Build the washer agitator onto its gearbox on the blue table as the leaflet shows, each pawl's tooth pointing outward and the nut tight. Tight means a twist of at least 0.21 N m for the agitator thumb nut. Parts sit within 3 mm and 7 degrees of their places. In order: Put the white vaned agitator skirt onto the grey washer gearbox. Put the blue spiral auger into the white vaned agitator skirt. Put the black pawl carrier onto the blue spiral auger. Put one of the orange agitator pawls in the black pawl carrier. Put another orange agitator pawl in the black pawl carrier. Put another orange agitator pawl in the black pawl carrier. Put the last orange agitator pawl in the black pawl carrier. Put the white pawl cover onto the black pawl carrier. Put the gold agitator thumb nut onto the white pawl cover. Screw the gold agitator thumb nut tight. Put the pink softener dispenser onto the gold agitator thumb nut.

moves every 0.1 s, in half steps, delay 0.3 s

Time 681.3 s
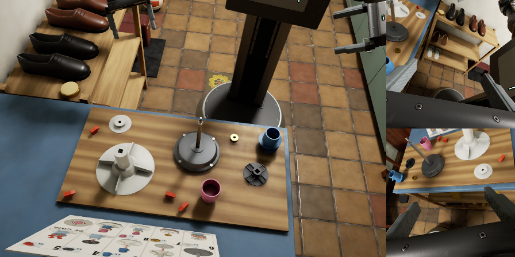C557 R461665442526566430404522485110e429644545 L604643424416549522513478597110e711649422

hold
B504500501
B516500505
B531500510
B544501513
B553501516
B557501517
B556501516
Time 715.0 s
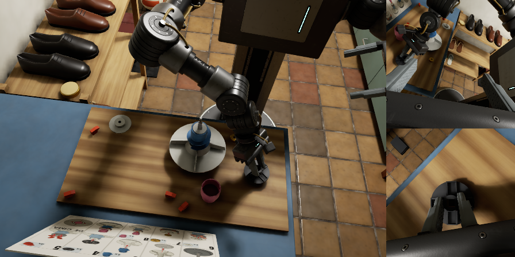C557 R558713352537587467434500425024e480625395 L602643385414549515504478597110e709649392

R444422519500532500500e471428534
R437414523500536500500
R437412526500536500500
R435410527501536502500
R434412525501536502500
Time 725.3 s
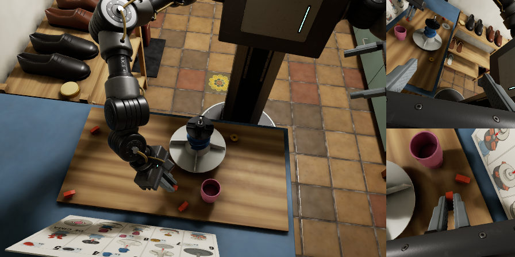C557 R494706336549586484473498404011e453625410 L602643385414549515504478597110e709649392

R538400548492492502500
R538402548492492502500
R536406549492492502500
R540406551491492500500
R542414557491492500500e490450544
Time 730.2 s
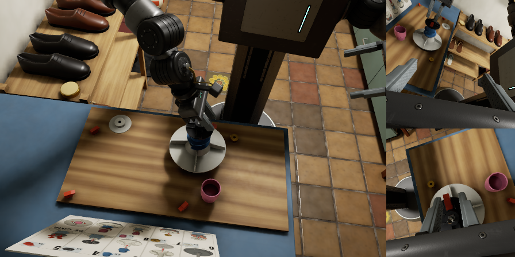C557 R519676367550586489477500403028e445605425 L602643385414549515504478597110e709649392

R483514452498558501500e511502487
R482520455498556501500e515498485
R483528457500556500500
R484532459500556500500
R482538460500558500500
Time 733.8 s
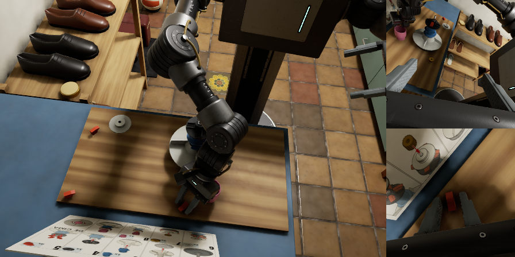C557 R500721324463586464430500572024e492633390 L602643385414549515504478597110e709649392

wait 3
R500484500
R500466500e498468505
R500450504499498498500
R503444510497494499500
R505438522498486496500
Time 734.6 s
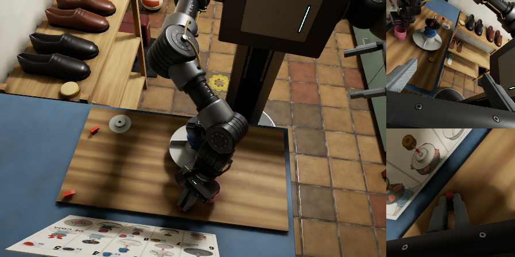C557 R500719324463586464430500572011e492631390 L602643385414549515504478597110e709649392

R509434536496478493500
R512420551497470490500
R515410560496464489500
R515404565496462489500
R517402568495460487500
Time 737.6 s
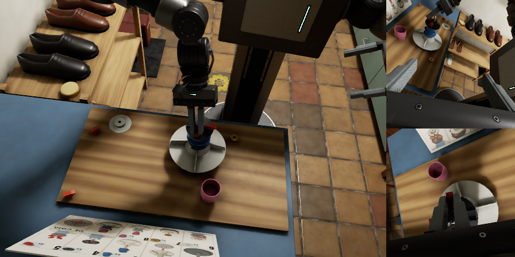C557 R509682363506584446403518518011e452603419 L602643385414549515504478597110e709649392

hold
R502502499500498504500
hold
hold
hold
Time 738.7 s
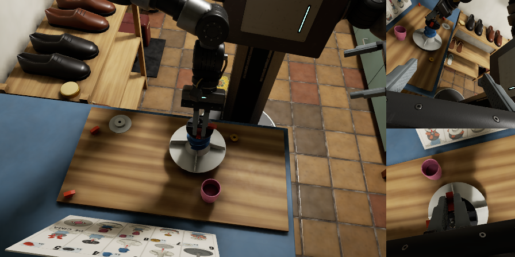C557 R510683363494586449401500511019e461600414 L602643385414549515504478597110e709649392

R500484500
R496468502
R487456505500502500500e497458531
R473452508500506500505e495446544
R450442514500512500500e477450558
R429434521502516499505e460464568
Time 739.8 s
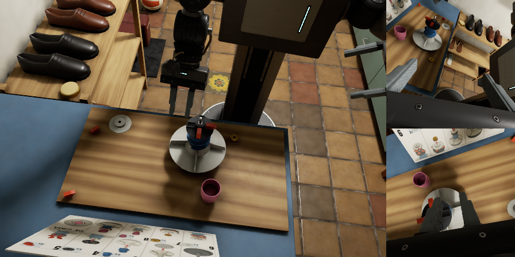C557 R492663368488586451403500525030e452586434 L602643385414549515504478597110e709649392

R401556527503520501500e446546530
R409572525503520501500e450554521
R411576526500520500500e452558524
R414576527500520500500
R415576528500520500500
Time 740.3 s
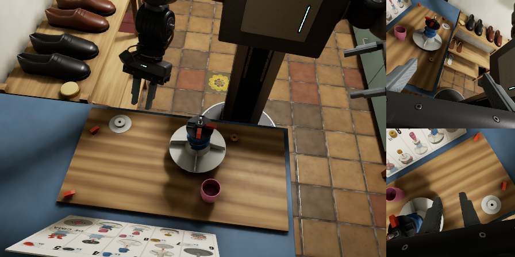C557 R466671375479587456409500542030e438594445 L602643385414549515504478597110e709649392

R414576527500518500500
R415576524500518500500
R415576524502518499500
R416574526503518501500
R425568525501518502500e473562533
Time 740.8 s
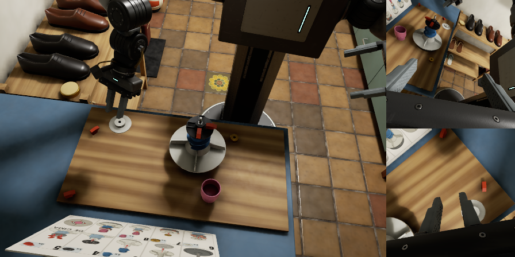C557 R447688381474587459417501555030e429607452 L602643385414549515504478597110e709649392

R436560521500514500500e479560528
R453552514500510500500e483552523
R468546508500506500500e489542513
R485542506500504500500e493536504
R496534502e496530500
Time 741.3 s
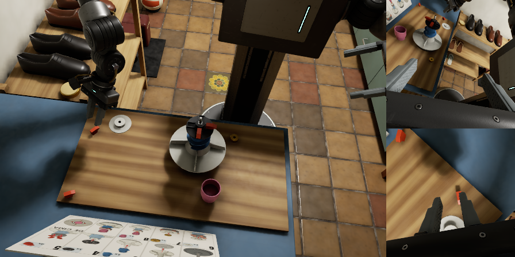C557 R427707387468588465426500567030e421625461 L602643385414549515504478597110e709649392

R500520500
hold
hold
hold
hold
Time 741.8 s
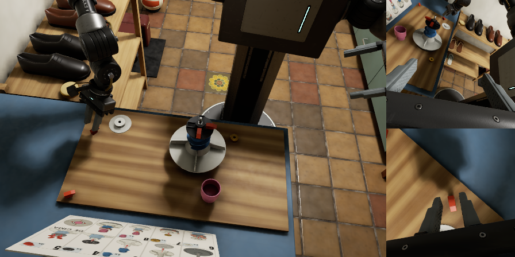C557 R425714388467588466427500569030e420631461 L602643385414549515504478597110e709649392

R502514499
R502528499500502500500
R500534500
R498530501
R499518503
R500506500
hold
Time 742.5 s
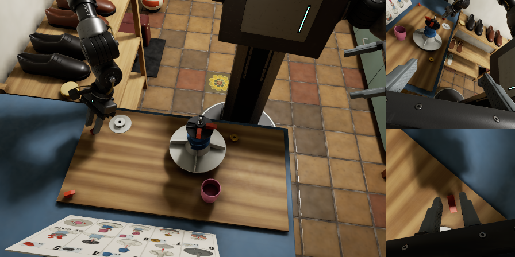C557 R425719388467588466428500569030e420633460 L602643385414549515504478597110e709649392

R500500500500500500470
hold
hold
hold
hold
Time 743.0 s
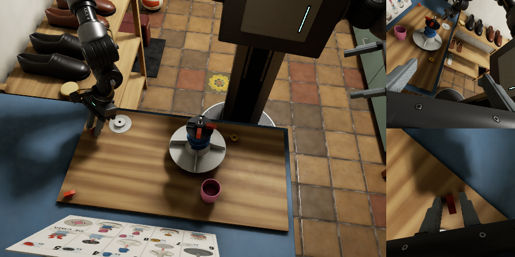C557 R425721388467588466428500569025e420634460 L602643385414549515504478597110e709649392

hold
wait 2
R500482500
R502464499
R510452497498494501500
R520450496499484503500
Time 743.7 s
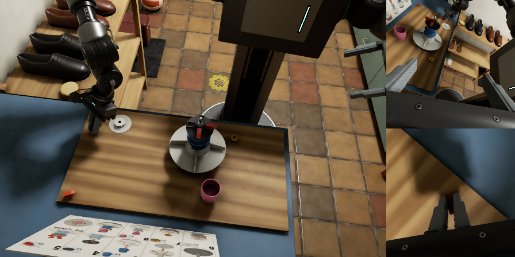C557 R425720388467588466428500569011e420634460 L602643385414549515504478597110e709649392

R538454490500470504500
R556460485498456505500
R567464481498446505500e500486512
R572464481497444506500
R574462482497442506500
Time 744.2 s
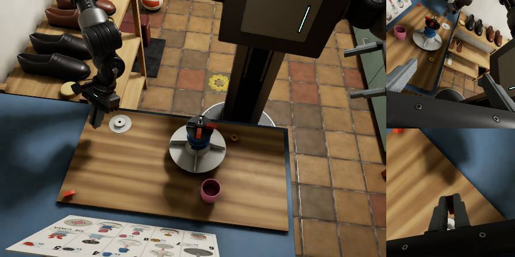C557 R432708386472587459416498554011e419630463 L602643385414549515504478597110e709649392

R577462483497442506500
R577462483498442505500
R575462484498440505500
R575462484497440506500
R576462485497442506500e507480487
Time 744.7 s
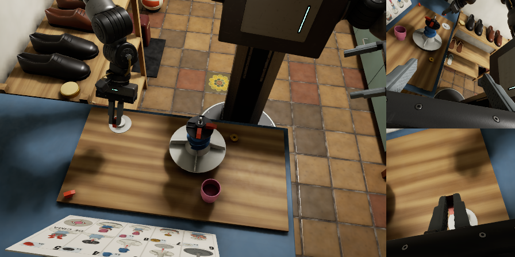C557 R451699381490585448400493507011e420627464 L602643385414549515504478597110e709649392

R576462485497442506500e510474481
R576462485498442505500
R575464486498442505500
R576464488498442505500
R574464489497442506500
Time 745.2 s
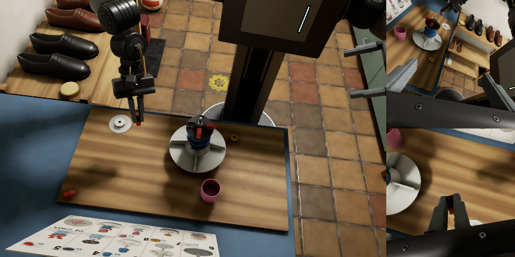C557 R470689377513584447411487457011e421622460 L602643385414549515504478597110e709649392

R574462489497442506500
R575462491497442506500
R574464489499442507500e529464452
R572464490499442507500e534462449
R568468490498446505500e535466451
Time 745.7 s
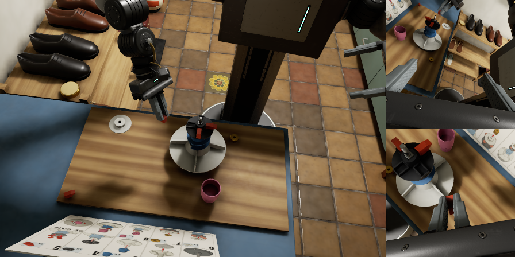C557 R489680375533584457444481419011e426617451 L602643385414549515504478597110e709649392

R556488494497456504500
R539510497497468504500
R520528498499482503500
R506534499500494500500
R500524500
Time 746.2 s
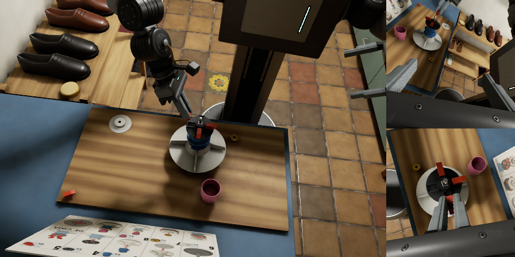C557 R504675373544586472483477404011e433610439 L603643385414549515504478597110e709649392

hold
hold
hold
R500504500500502500500
R498508501500504500500
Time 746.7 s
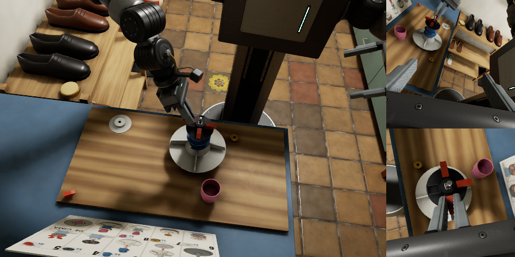C557 R505680372544586473486477404011e433613437 L602643385414549515504478597110e709649392

R498510501500504500500
R501506502
R505504504500506500500
R507502505500508500500
R506502503504506498500
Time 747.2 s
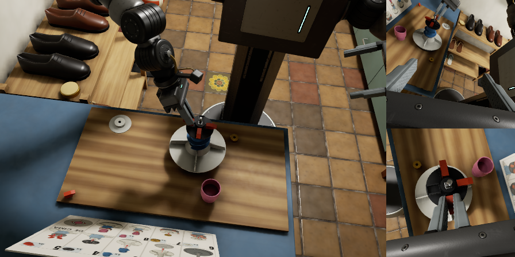C557 R505682373544586472484477404011e433614437 L602643385414549515504478597110e709649392

R503504501508502498500
R501508497519496497500
R498508496528490496500
R497506495529490495500
R499504494523492496500
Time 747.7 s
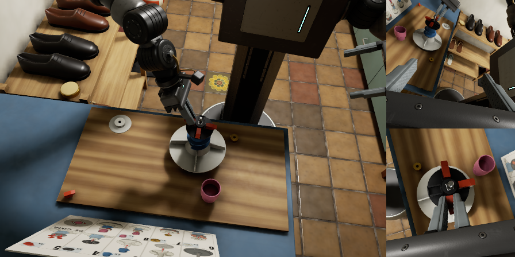C557 R506683373544587476480483403011e434614436 L602643385414549515504478597110e709649392

R499502498512494498500
hold
R498502501
hold
hold
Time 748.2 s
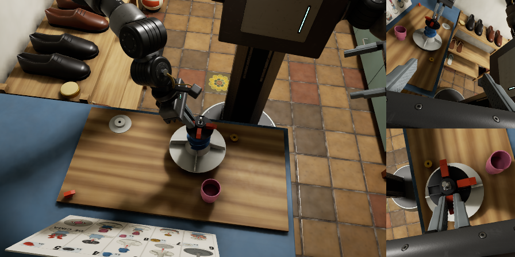C557 R506683372548588494487500401011e438613430 L602643385414549515504478597110e709649392

R500502500500500500510
hold
hold
hold
hold
hold
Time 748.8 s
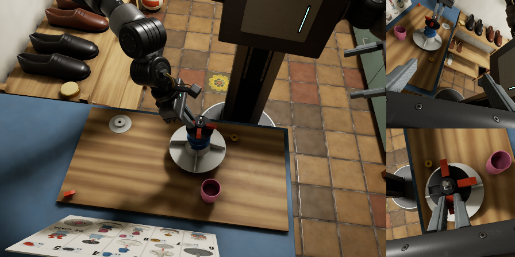C557 R506684372548588494487500401021e438613430 L602643385414549515504478597110e709649392

R500484500
R496468497501504502500
R483462489500516500503
R464466481500530500505e488486525
R445474471498542501500e482490533
R435480465498550501503e482496530
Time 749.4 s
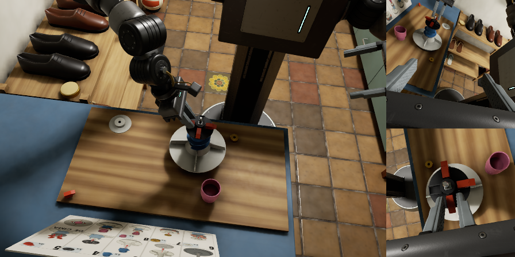C557 R505680372547588493485500401021e438611431 L602643385414549515504478597110e709649392

R429486462497556499500e479504532
R429488462497558499500
R430494463498558501500
R431502465498558501500
R431510465498558501500
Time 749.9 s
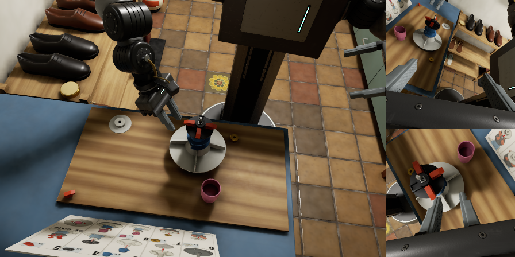C557 R490674364541588474447499415029e433610439 L602643385414549515504478597110e709649392

R431516465498556501503
R432524467498556501500
R433530469498556501500
R434534470498558501500
R434534470497558499500e504510486
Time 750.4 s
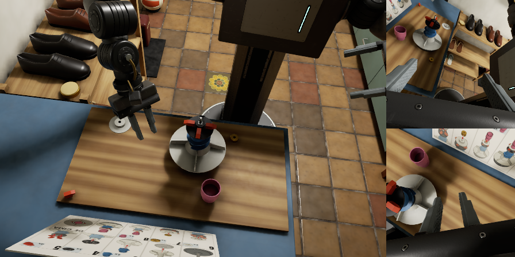C557 R472676355522587457413498452032e431613441 L602643385414549515504478597110e709649392

R434538472498556501500
R432538471498556501500
R434538472498556501500
R433538473498558501500
R434538475498558501500
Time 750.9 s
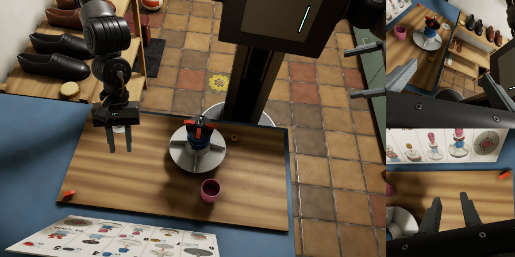C557 R455685347499587450400498500032e432617436 L602643385414549515504478597110e709649392

R434538475498558501500
R435538477498556501500
R435538477500556500500
R435538477500558500500
R436538476498558501500
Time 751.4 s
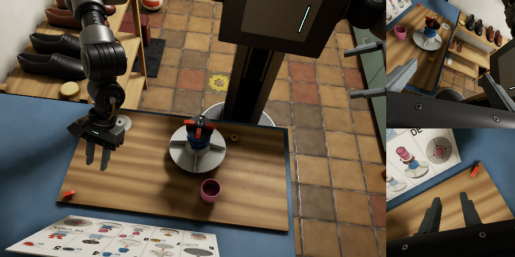C557 R438694340475586456412499548032e438622426 L602643385414549515504478597110e709649392

R436538476498556501500
R440538478498554501500
R455538484498542501500
R469540490499530503500
R484538495501516502500
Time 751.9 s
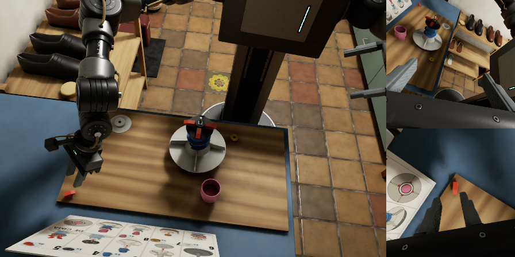C557 R421704334457586472446500584032e451631410 L602643385414549515504478597110e709649392

R495536498
R500522500
hold
R502500499
hold
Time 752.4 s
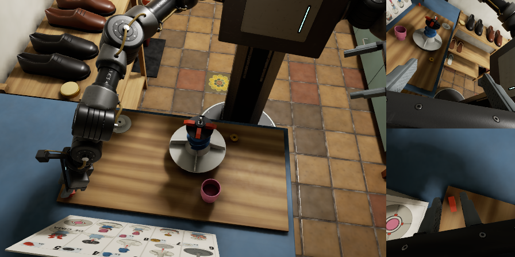C557 R416713333452586481463499593032e459639404 L602643385414549515504478597110e709649392

hold
R500514500
R500528500
R500534500
R499530498
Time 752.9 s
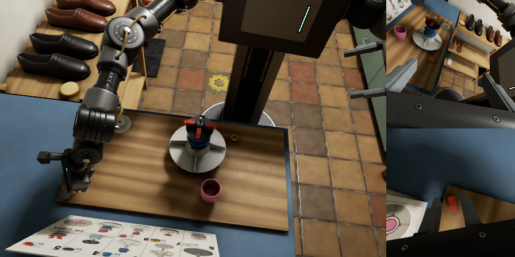C557 R416714333452586481463499593032e459639404 L602643385414549515504478597110e709649392

R500518500
R502506499
hold
R500500500500498500468
hold
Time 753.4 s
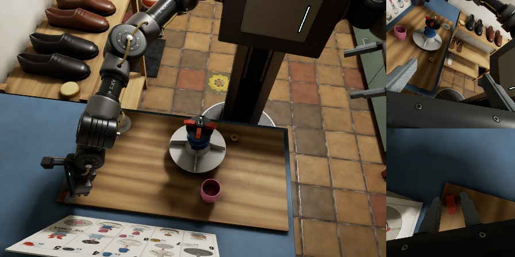C557 R416720332452586481463499593032e460644403 L602643385414549515504478597110e709649392

hold
hold
hold
hold
R500484500
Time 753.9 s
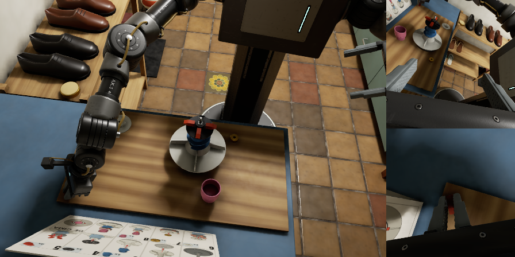C557 R416720332452586481462499592011e460644403 L602643385414549515504478597110e709649392

R501466502
R504452503
R510448506500498500500
R523446513500494500500e473448522
R537446518501490502500
R553440526502484504500
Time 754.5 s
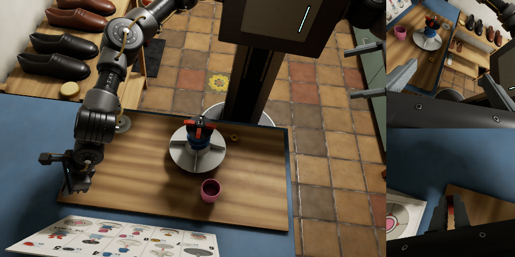C557 R417712333452585480461500592011e458638405 L602643385414549515504478597110e709649392

R566428532504480503500
R572422536504478503500e482424533
R574420535505478504500e498414529
R575420537505478504500e507410526
R577420536506478503500e514412526
